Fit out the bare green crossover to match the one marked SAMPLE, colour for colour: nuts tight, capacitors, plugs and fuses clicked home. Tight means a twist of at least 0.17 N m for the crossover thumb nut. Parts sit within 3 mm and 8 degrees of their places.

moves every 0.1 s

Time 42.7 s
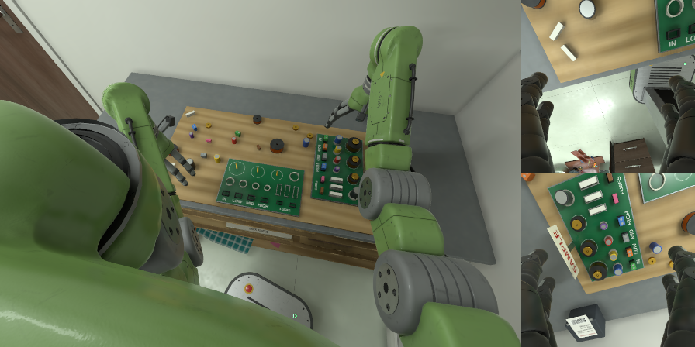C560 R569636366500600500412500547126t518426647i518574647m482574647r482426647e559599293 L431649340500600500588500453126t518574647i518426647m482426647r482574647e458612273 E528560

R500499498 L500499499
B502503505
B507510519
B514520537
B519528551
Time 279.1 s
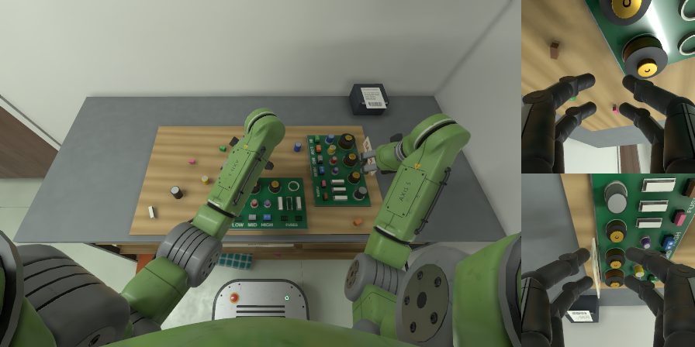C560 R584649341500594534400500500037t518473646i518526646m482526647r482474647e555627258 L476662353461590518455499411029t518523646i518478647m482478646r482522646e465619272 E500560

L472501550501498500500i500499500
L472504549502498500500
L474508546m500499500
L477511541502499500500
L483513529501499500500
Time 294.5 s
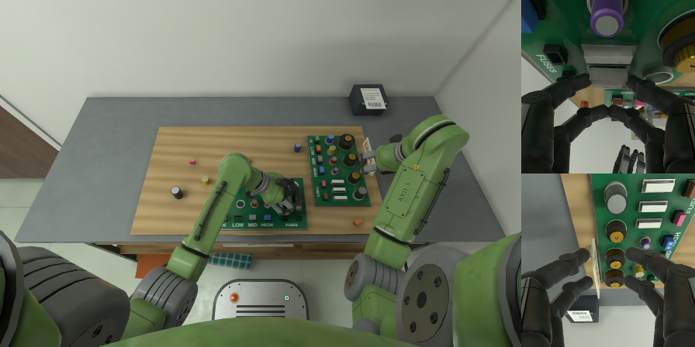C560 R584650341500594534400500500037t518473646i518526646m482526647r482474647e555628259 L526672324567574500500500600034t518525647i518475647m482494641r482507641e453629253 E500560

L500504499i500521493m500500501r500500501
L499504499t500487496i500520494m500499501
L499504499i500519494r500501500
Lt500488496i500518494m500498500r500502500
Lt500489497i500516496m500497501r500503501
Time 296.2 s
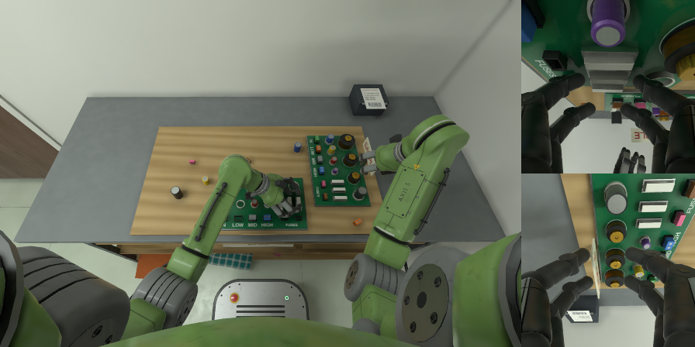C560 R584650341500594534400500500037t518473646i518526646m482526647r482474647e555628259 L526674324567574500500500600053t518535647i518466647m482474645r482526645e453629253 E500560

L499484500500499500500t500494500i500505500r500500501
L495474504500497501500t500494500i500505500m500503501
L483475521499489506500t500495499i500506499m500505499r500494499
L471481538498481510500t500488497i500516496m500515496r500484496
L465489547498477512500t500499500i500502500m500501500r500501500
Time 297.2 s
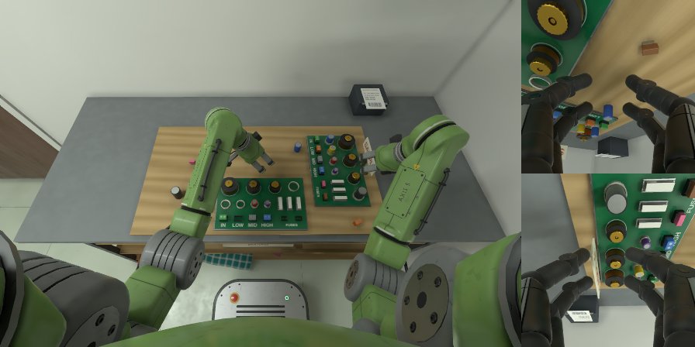C560 R584650341500594534400500500037t518473646i518526646m482526647r482474647e555628258 L498665360534591523443501582036t518526647i518475647m482474646r482526647e457620272 E500560

L478514528497486506500
L486515516498491504500
L493509506
hold
L499500499
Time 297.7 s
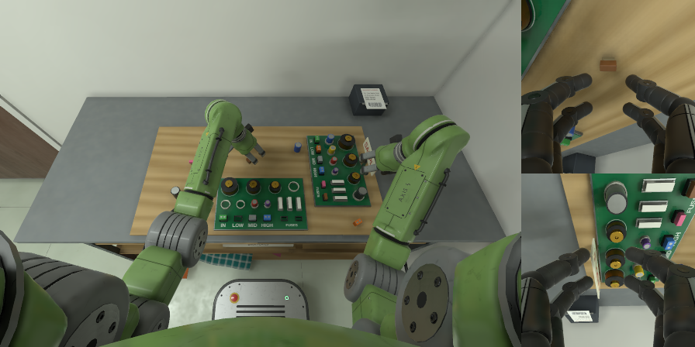C560 R584650341500594534400500500037t518473646i518526646m482526647r482474647e555628258 L491671368525594523431500573036t518526647i518475647m482474646r482526647e458619279 E500560

hold
L500502499t500496500i500504500m500503500r500497500
L500508499500499500500t500494500i500505500m500505500r500495500
L499513499500498500500i500505500
L499512499t500494500i500505500m500505500r500495500
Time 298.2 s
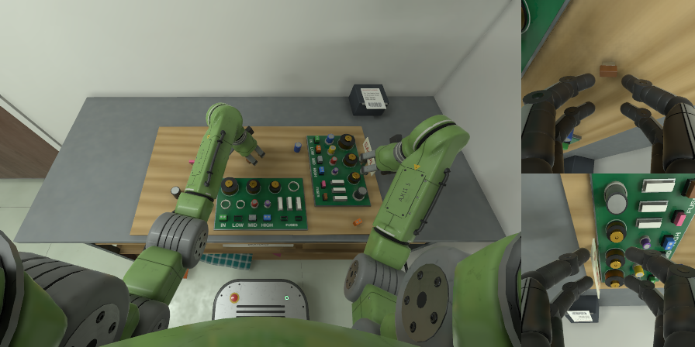C560 R584650341500594534400500500037t518473646i518526646m482526647r482474647e555628258 L491674369524594524430500572027t518521647i518479647m482478646r482522647e458620279 E500560

L500508499t500494500i500505500m500505500r500495500
Lt500494500i500505500m500505500r500495500
Lt500494500i500505500m500505500r500495500
Lt500500499i500501500m500505500r500495500
Lt500500499m500505500r500495500
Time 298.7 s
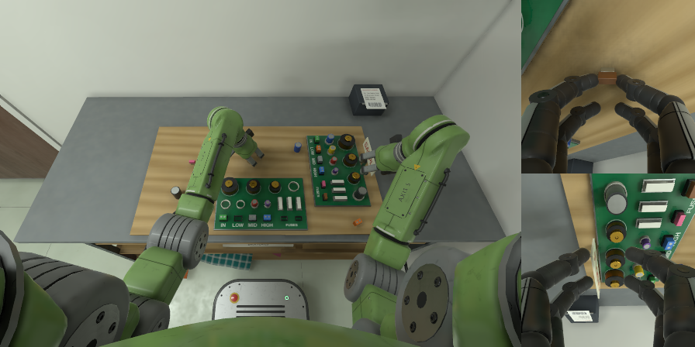C560 R584650341500594534400500500037t518473646i518526646m482526647r482474647e555628258 L491676369524594524430500572018t518515647i518482647m482485647r482515647e458621279 E500560

Lm500505500r500495500
Lm500505500r500495500
Lm500505500r500495500
Lm500505500r500495500
Lm500505500r500495500
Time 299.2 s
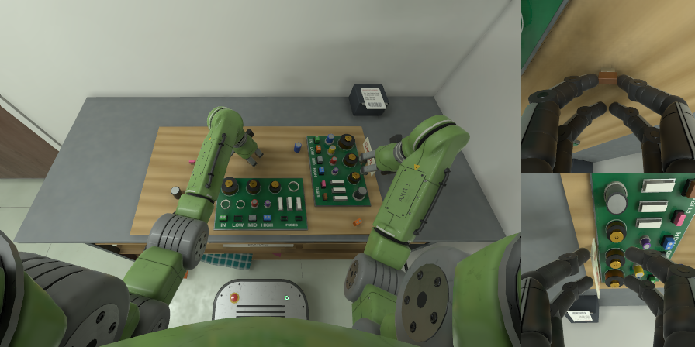C560 R584650341500594534400500500037t518473646i518526646m482526647r482474647e555628258 L491676369524594524430500572019t518516647i518482647m482492647r482508647e458621279 E500560

Lt500493498i500511496m500509496r500491496
Lt500481491i500529486m500525485r500475485
Lt500470483i500542473m500537471r500463471
Lt500468481i500544470m500539468r500461468
L499497499m500539469r500461469
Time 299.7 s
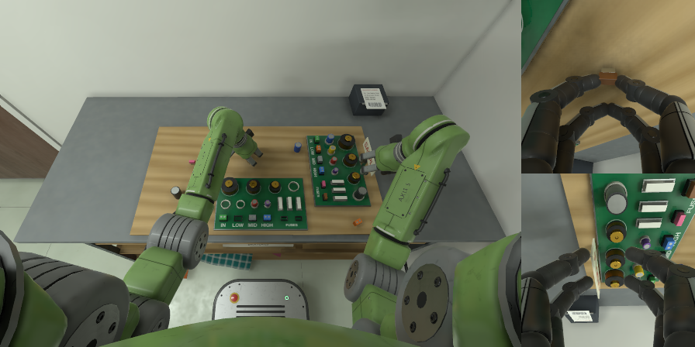C560 R584650341500594534400500500037t518473646i518526646m482526647r482474647e555628258 L491676369524594524430500572013t518514646i518485646m482495645r482505645e458621279 E500560

L500492499
L502482497500498500500
L506475490500496500500
L518477473500489500500
L530483458500483500500
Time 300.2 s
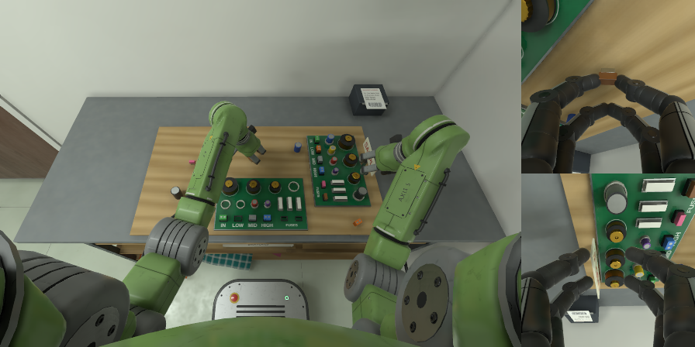C560 R584650341500594534400500500037t518473646i518526646m482526647r482474647e555628258 L495667363522594526424500565013t518514646i518485646m482496645r482505645e459619273 E500560

L535489451500480500500
L536494450500479500500
L534498452499480500500
L532500454499481499500e503501481
L532502456499481499500e504501486
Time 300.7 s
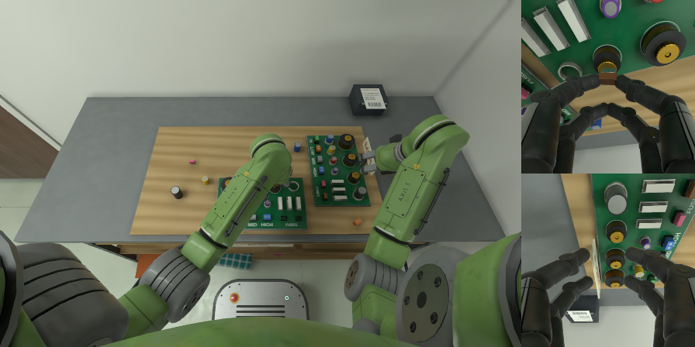C560 R584650341500594534400500500037t518473646i518526646m482526647r482474647e555628259 L513664338511594533406499533013t518514646i518485646m482496645r482505645e460620258 E500560

L531503456499482500500
L529505458499483500500
L526508462500485500500
L520511471500489500500
L512511480499492499500
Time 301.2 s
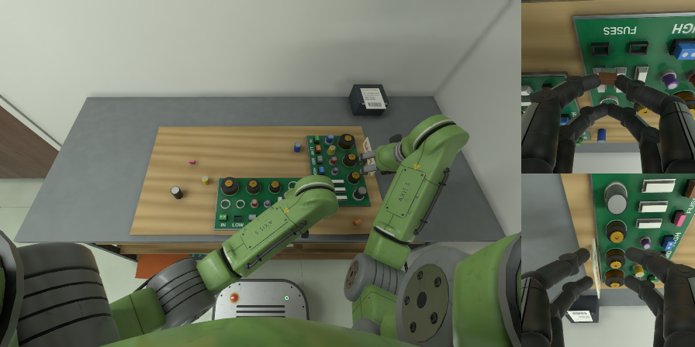C560 R584650341500594534400500500037t518473646i518526646m482526647r482474647e555628259 L528668318500594535400499504013t518514646i518485646m482496645r482505645e464619254 E500560

L505508490499496499500
L501504497
L499501499
hold
hold
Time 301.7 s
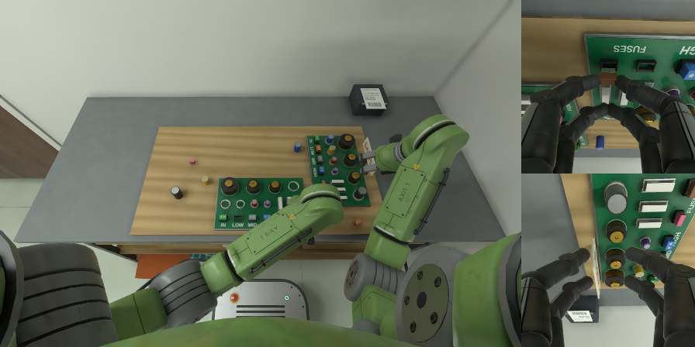C560 R584650341500594534400500500037t518473646i518526646m482526647r482474647e555628259 L529670315500594534400500500013t518514646i518485646m482496645r482505645e464619254 E500560

hold
L499502499
L498505500500499500500
L498506500
L499506499
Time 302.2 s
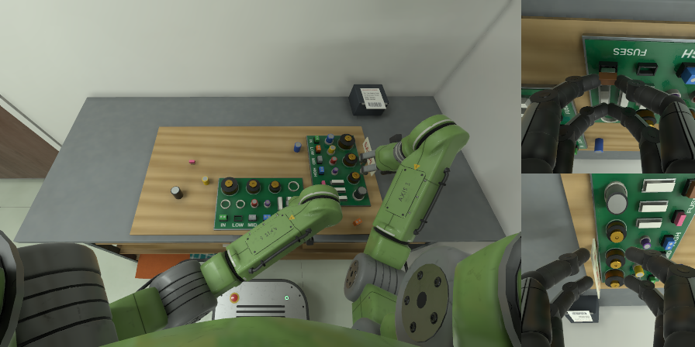C560 R584650341500594534400500500037t518473646i518526646m482526647r482474647e555628259 L529672315499594534400500499013t518514646i518485646m482496645r482505645e464620254 E500560

L499506499
L499506499
L499505499
hold
hold
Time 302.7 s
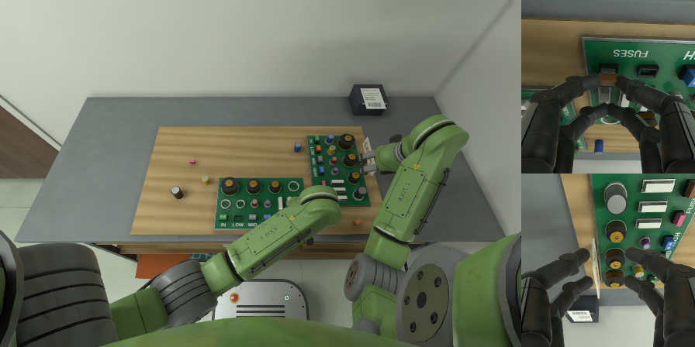C560 R584650341500594534400500500037t518473646i518526646m482526647r482474647e555628259 L529673316500594534400500499013t518514645i518485646m482496645r482505645e464620254 E500560

L498506498
L498508498
L498509498
L498509498
hold
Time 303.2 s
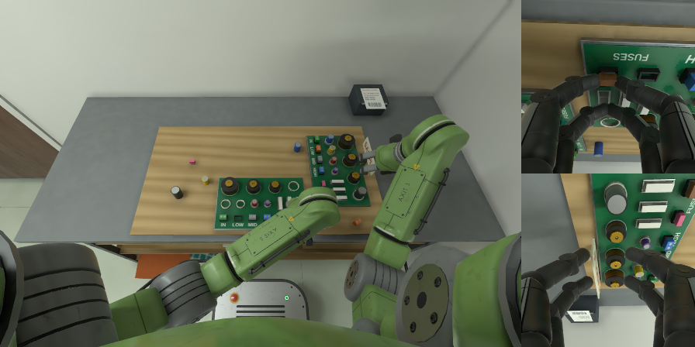C560 R584650341500594534400500500037t518473646i518526646m482526647r482474647e555628259 L529675316500594534400500499013t518513645i518485646m482496645r482505645e464620254 E500560

Lt501470482i499543472
L499503499
L499501498
L499500499
L500499499
L500498499
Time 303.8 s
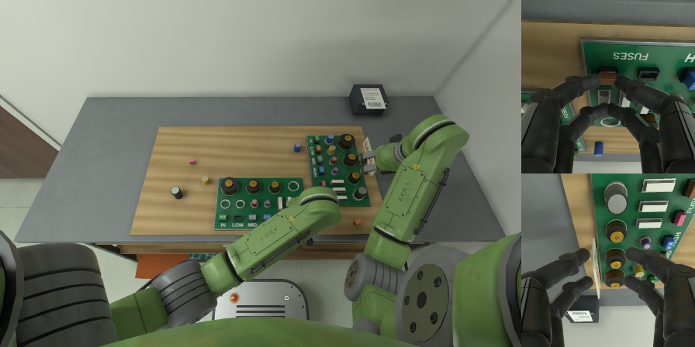C560 R584650341500594534400500500037t518473646i518526646m482526647r482474647e555628259 L529674315499594534400499499013t518514645i518485646m482496645r482505645e464620254 E500560

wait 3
L499500499t500476488i499535481m500531479r500469479
L499501499t500492497i500513496m500512495r500488495
Lt500501500i500500501m500500501r500500501
Lt500501500i500499500m500499500r500501500
L499502499t500501499i500498499m500499499r500501499
Lt500501499i500498499m500499498r500501498
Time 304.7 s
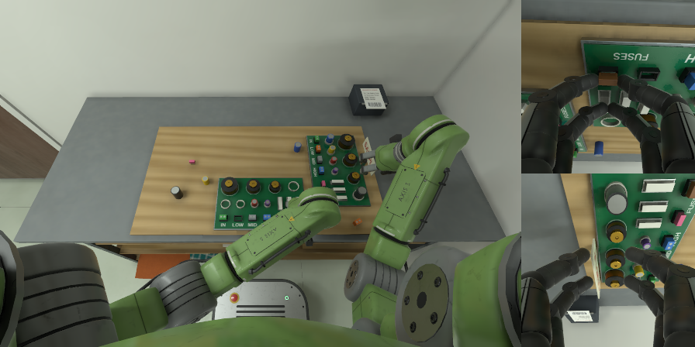C560 R584650341500594534400500500037t518473646i518526646m482526647r482474647e555628259 L529675315499594534400500499018t518516646i518482647m482493646r482507646e464620254 E500560

Lt500505500i500495500m500493500r500507500
Lt500511501i500491500m500485501r500515501
Lt500509501i500494500m500485501r500515501
L499497499t500502501i500499500m500492501r500508501
L499486500t500504500i500496500m500491500r500509500
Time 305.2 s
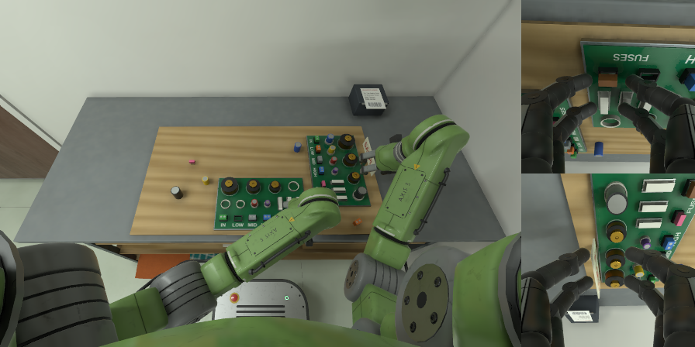C560 R584650341500594534400500500037t518473646i518526646m482526647r482474647e555628259 L529674315499594534400499499035t518526646i518475646m482479646r482521646e464620254 E500560

L495475500500498500500t500506500i500493500m500490500r500510500
L475474504500488500500t500506500i500494500m500491500
L454479508500477500500
L443486510500472500500e482496493
L439491511500470501500e484501494
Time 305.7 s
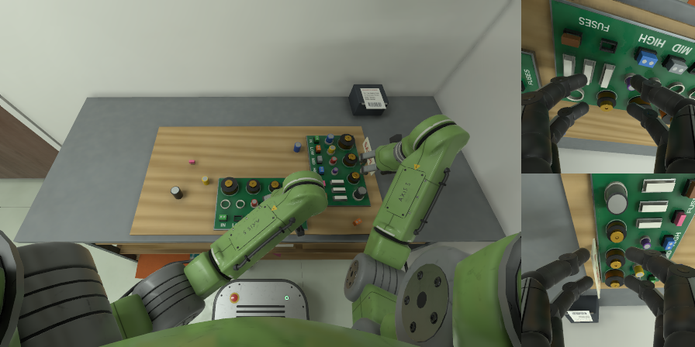C560 R584650341500594534400500500037t518473646i518526646m482526647r482474647e555628259 L512663318491594533404500472046t518531646i518469646m482469646r482531646e458617251 E500560

L438494511500469501500e487501494
L439496511500470501500e489501495
L439497510500469501500e491500496
L439498509500469501500e494499498
L441498509500470501500e496498500
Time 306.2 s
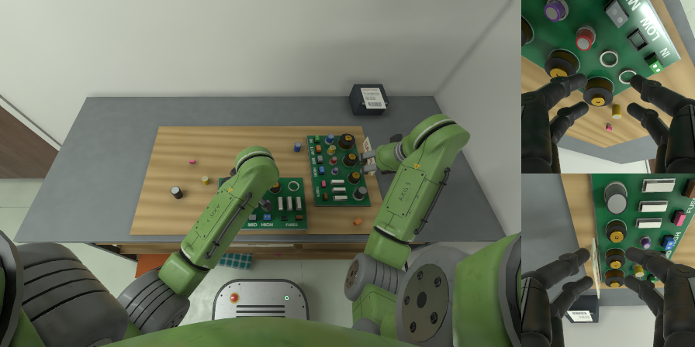C560 R584649341500594534400500500037t518473646i518526646m482526647r482474647e555628259 L479661324475594522435500424046t518531646i518469646m482469646r482531646e452617248 E500560

L443500508500471502500e498501503
L444501508500471502500e500502506
L445501508500472501500e500500509
L446502509501472501500e499499512
L447504508501473501500e498499515
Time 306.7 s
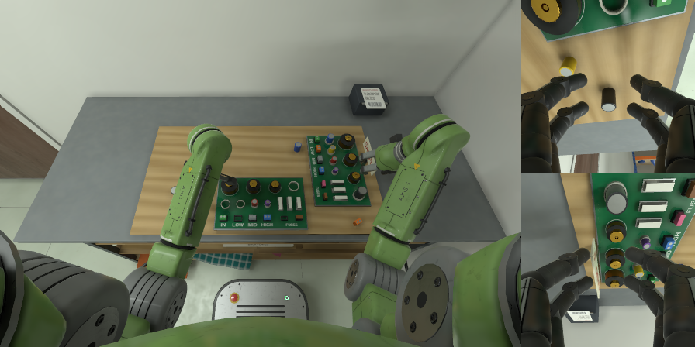C560 R584649341500594534400500500037t518473646i518526646m482526647r482474647e555628259 L449661329467594505483500402046t518531646i518469646m482469646r482531646e452616252 E500560

L449505507500474501500e497499518
L454506506500476501500
L464509505501481501500
L475510503501487501500
L487506501500493501500
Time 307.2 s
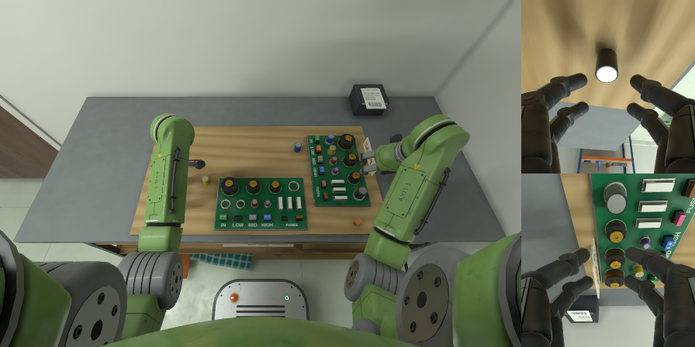C560 R584650341500594534400500500037t518473646i518526646m482526647r482474647e556628258 L428665332467594492521499402046t518531646i518469646m482469646r482531646e450616260 E500560

hold
hold
hold
hold
L499500500
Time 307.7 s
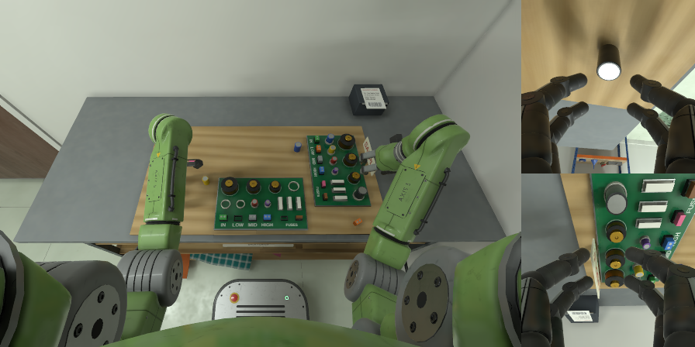C560 R584649341500594534400500500037t518473646i518526646m482526647r482474647e555628259 L427666332467594491523499403046t518531646i518469646m482469646r482531646e449616261 E500560

L499504499t500495500i500504500m500504500r500496500
L499511498
L499513498t500495500i500504500m500504500r500496500
L499510498t500495500i500504500m500504500r500496500
L499506499t500495500i500504500m500504500r500496500
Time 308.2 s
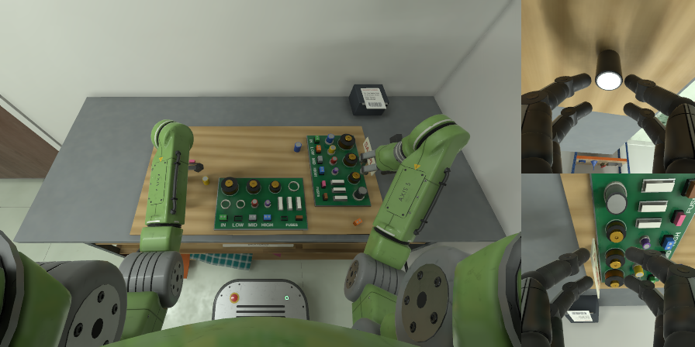C560 R584649341500594534400500500037t518473646i518526646m482526647r482474647e555628259 L426671332467594491523499403034t518524646i518474646m482474646r482526646e449618261 E500560

L500503499t500495500i500504500m500504500r500496500
Lt500495500i500504500m500504500r500496500
Lt500495500i500504500m500504500r500496500
Lt500501500i500499500m500504500r500496500
Lt500501500m500504501r500496501
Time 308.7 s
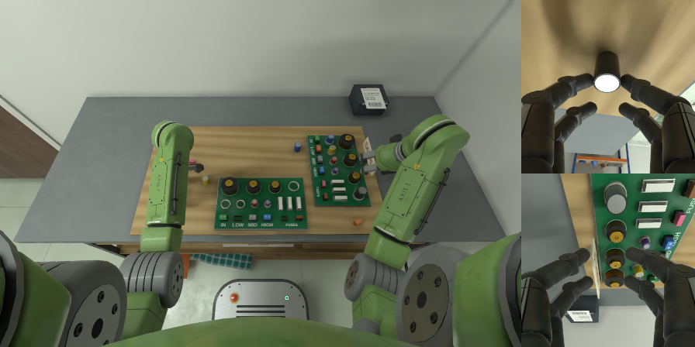C560 R584650341500594534400500500037t518473646i518526646m482526647r482474647e555628259 L426671332467594491523499403029t518521647i518476647m482480646r482520646e449619260 E500560

Lm500504501r500496501
Lm500505500r500495500
Lm500506500r500494500
Lm500506500r500494500
Lm500506500r500494500
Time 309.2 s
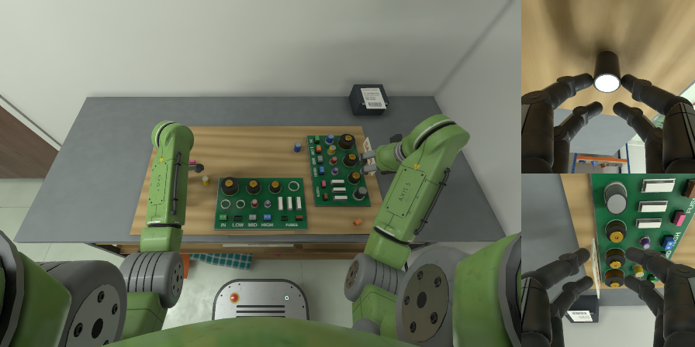C560 R584649341500594534400500500037t518473646i518526646m482526647r482474647e555628259 L426671332467594491523499403030t518521647i518476646m482487647r482513647e449619260 E500560

Lm500506500r500494500
Lm500506500r500494500
Lm500506500r500494500
Lt500493498i500509498m500509496r500491496
L500498499t500497499i500502500m500503499r500497499
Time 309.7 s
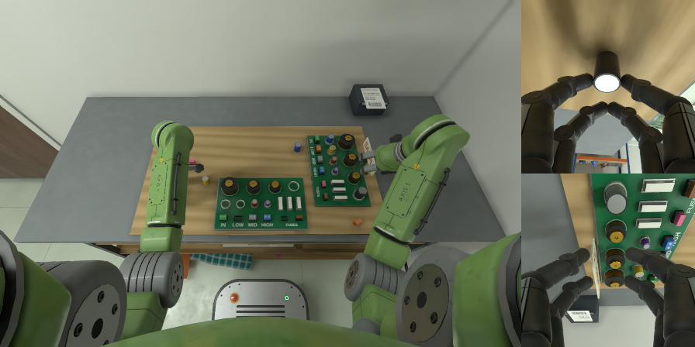C560 R584650341500594534400500500037t518473646i518526646m482526647r482474647e555628259 L426671332467594491523499403027t518520647i518477646m482494647r482506647e449619260 E500560

L500496499t500497499i500503499m500505498r500495498
L501489499t500485494i500521492m500523488r500477488
L503478500t500473487i500538481m500537474r500463474
L517474501500503500500t500468483i500544474m500543465r500457465
L540477502500506500500e507490502
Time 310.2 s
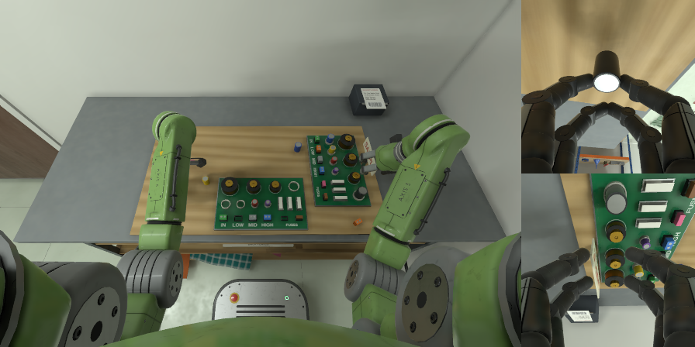C560 R584650341500594534400500500037t518473646i518526646m482526647r482474647e556628259 L432662332466594493520500402023t518517646i518478646m482496646r482505646e450615261 E500560

L557483504500508500500e511493505
Re500500500 L562489505500509500500i500544474e513490508
L563493505500509499500
L564495505500509499500
L564497505499509499500
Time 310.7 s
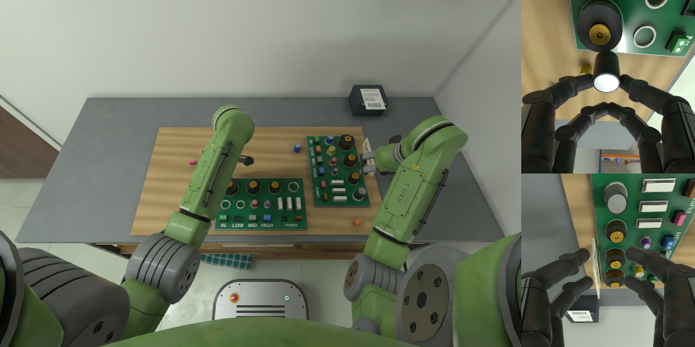C560 R584650341500594534400500500037t518473646i518526646m482526647r482474647e555629259 L466658336465594499503500400023t518517646i518478646m482496646r482505646e457610265 E500560

L563498505500510499500
L564499504500510499500
L564500504500509499500
L564501505500509499500e532495519
L564503505500510498500e535496519
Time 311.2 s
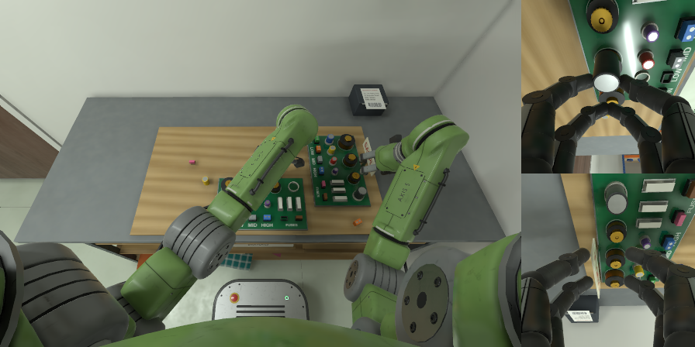C560 R584650341500594534400500500037t518473646i518526646m482526647r482474647e555628259 L500658339465594504485499401023t518517646i518478646m482496646r482505646e472605275 E500560

Re501501502 L561505504500509498500e535496517
L557506504501508499500
L544511503501507499500
L525516501
L510515500501502498500
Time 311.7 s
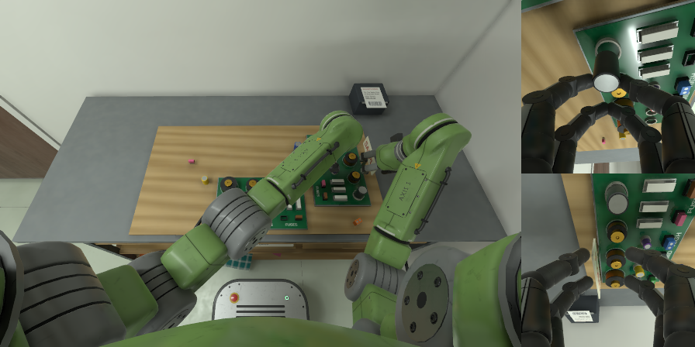C560 R584649341500594534400500500037t518473646i518526646m482526647r482474647e555628259 L523663340465594508475499403023t518517646i518478646m482496646r482505646e488602282 E500560

L502507500
hold
L499500499
hold
L499501498
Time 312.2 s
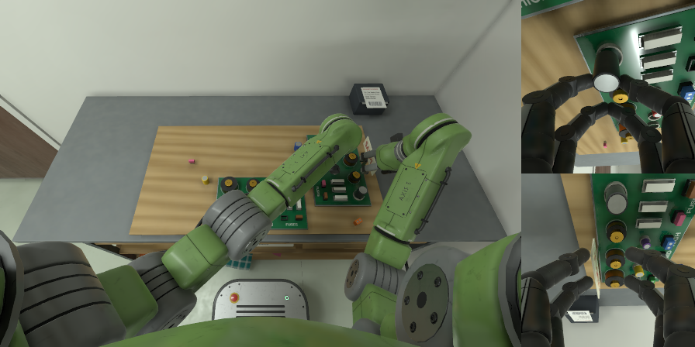C560 R584649341500594534400500500037t518473646i518526646m482526647r482474647e555628259 L524665340467594509474500403023t518517646i518478646m482496646r482505646e488604282 E500560

L498502497
L497503497
L498503498
L499503499
L499504499
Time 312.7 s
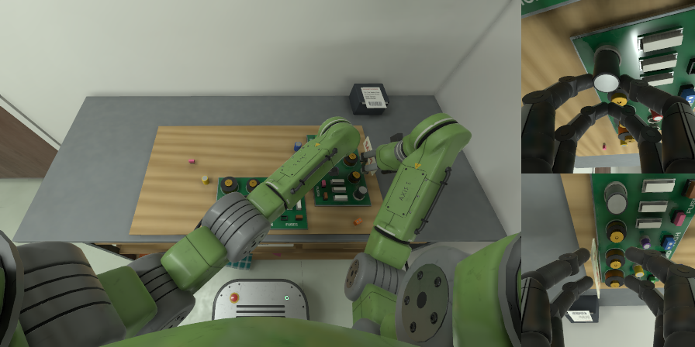C560 R584649341500594534400500500037t518473646i518526646m482526647r482474647e555628259 L523667340467594509474500403023t518517646i518478646m482496646r482505646e488605281 E500560

L498507498
L498509498
L497510499
L497510498
L497511498
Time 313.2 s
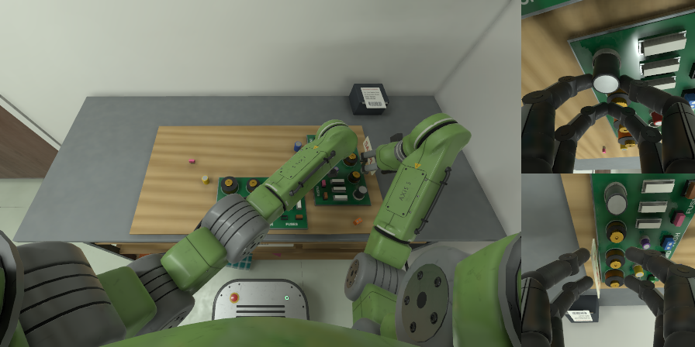C560 R584649341500594534400500500037t518473646i518526646m482526647r482474647e555628260 L523669340468594509474501403023t518517645i518478645m482496646r482505646e488606282 E500560

hold
L497507499
L498504499
L499501499
L499499499
L500498499
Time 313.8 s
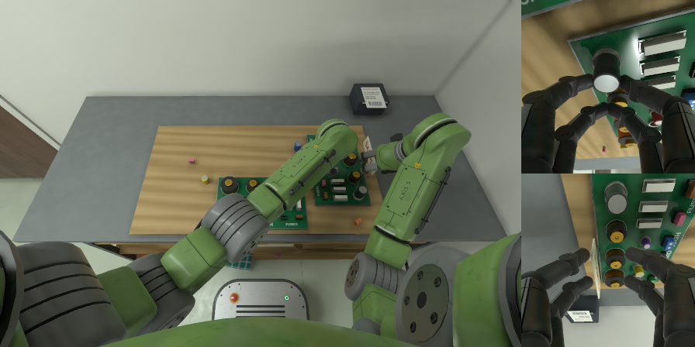C560 R584649341500594534400500500037t518473646i518526646m482526647r482474647e555628259 L523668340467594509474500403023t518517645i518479645m482496646r482505646e488606281 E500560

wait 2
L499500499t500484493i500524491m500524486r500476486
L499501499t500501500i500501500m500501500r500499500
Li500499500m500499500r500501500
Lt500501500i500499500m500499500r500501500
L499501499t500501500i500499500m500499499r500501499
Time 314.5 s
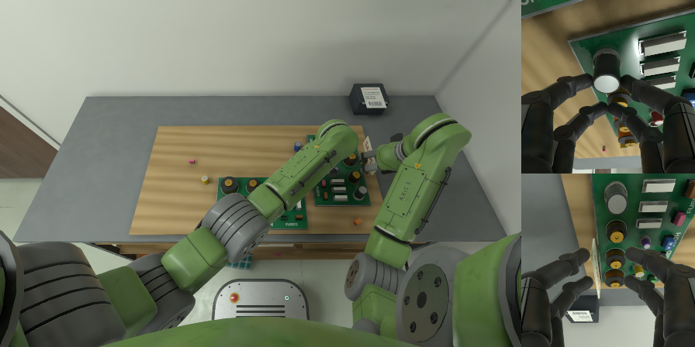C560 R584649341500594534400500500037t518473646i518526646m482526647r482474647e555628259 L523669340467594509474500403028t518520646i518476646m482493647r482507647e488606281 E500560

L499501499t500502500i500498500m500498499r500502499
Lt500509500i500491500m500488499r500512499
L499497499t500505500i500496500m500491500r500509500
L498486499t500507500i500493500m500484500r500516500
L493475501500503500500t500502501i500497501r500511501
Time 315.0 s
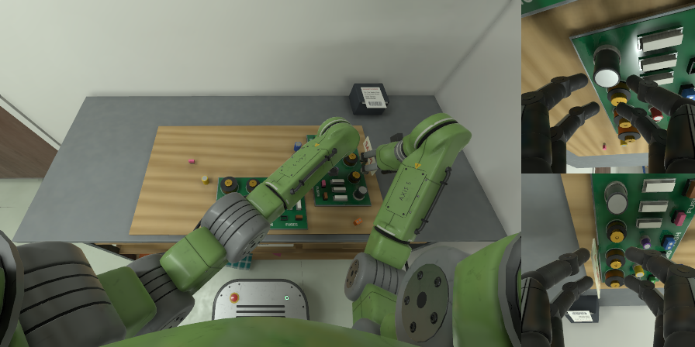C560 R584649341500594534400500500037t518473646i518526646m482526647r482474647e555628259 L522665340467594509473500404043t518528646i518469646m482480646r482520646e487605281 E500560

L473476507500511500500t500501500i500499500
L452483514500520500500t500498500i500502500
L441490518500525500500i500504500
L438494519500526501500i500505500
L438497519500526501500
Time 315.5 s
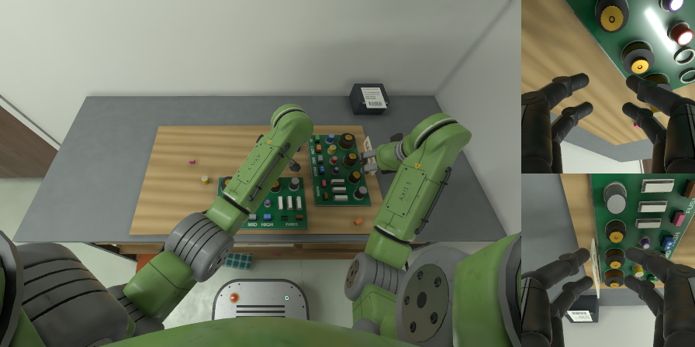C560 R584649341500594534400500500037t518473646i518526646m482526647r482474647e556628259 L496658349474594521437500422039t518526646i518472646m482474646r482526647e471611274 E500560

L440499519500526501500
L441501518500526501500
L443502517500525501500
L446503516501524501500
L448505515501523501500
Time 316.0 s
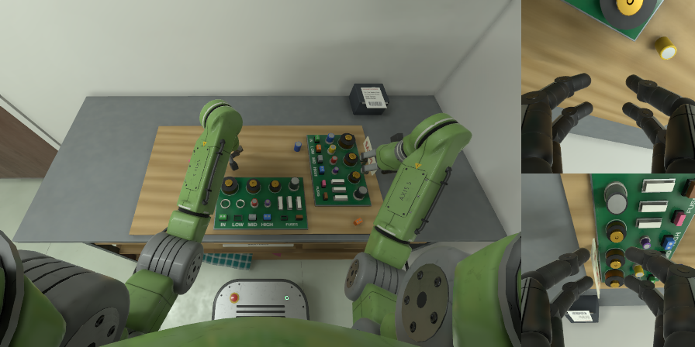C560 R584649341500594534400500500037t518473646i518526646m482526647r482474647e556628259 L466659359487594531408500460037t518526646i518473646m482474646r482526647e457620268 E500560

L449507515501523501500
L450509515501522501500
L453511514501521501500
L457514512500519500500
L469517508500514500500
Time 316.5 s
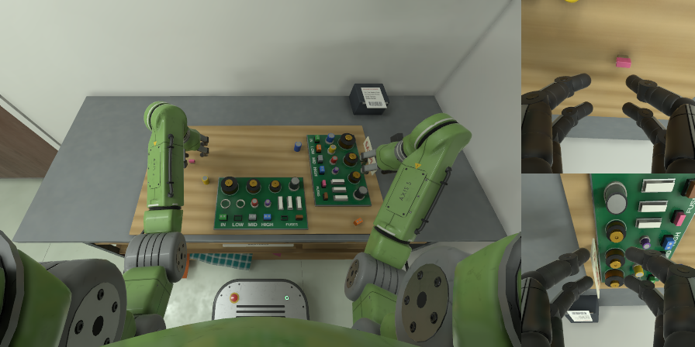C560 R584649341500594534400500500037t518473646i518526646m482526647r482474647e556628259 L441666367499594534400500497037t518526646i518473646m482474646r482526647e448623271 E500560

L481517505501508501500
L492510501501504501500
L498503499
hold
hold
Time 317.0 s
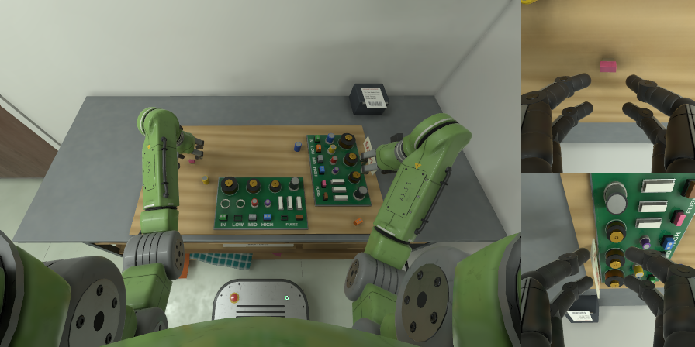C560 R584649341500594534400500500037t518473646i518526646m482526647r482474647e556628259 L438670368501594534400500503037t518526646i518473646m482474646r482526647e446625271 E500560

hold
hold
L501499500
hold
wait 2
L499507499t500496500i500504500m500504500r500494499
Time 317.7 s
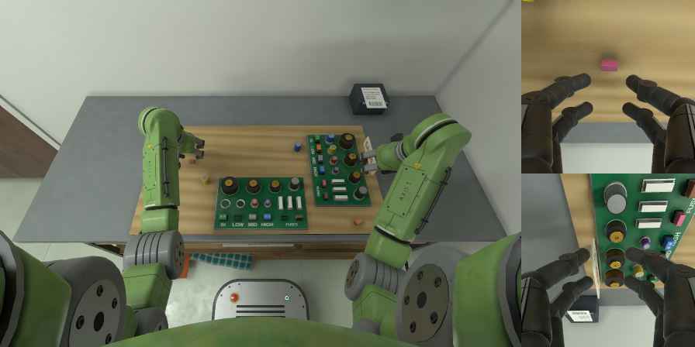C560 R584649341500594534400500500037t518473646i518526646m482526647r482474647e556628259 L438669368501594534400500503037t518526646i518473646m482474646r482526647e446624272 E500560

L499513499500501500500
L499512498t500496501i500504501r500495500
L499508498500501500500t500496500i500504500m500504500r500496500
L500504499t500495500i500505500m500504500r500496500
Lt500495500i500506500r500495500
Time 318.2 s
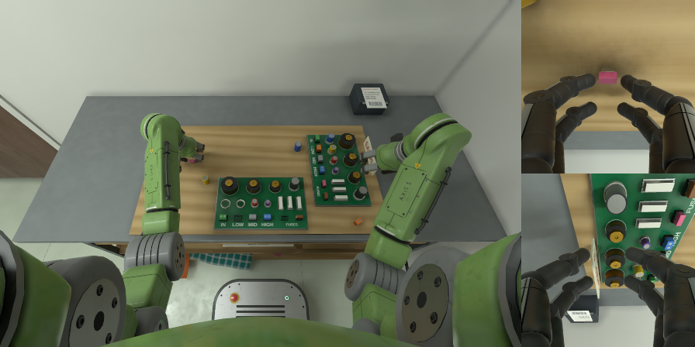C560 R584649341500594534400500500037t518473646i518526646m482526647r482474647e556628259 L438675368501594534400500504025t518520647i518479647m482480646r482519646e446626271 E500560

Lt500495500i500505500m500504500r500496500
Lt500495500i500505500m500504500r500496500
Lt500499500i500501500r500495500
Lm500504500
Lm500504500r500495500
